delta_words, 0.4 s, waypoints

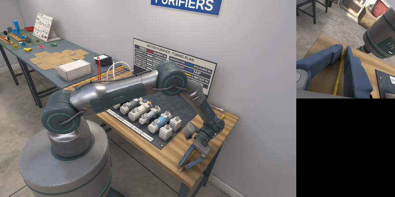R 185 712 492, -64 51 -58, -74 -21 64, 10. Base. Camera 727, 2 57 82, 100 -4 0

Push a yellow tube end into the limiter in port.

R left 3 up 33 away 4 tipnear 1 cw 2 tipright 3 close 10 B500500500
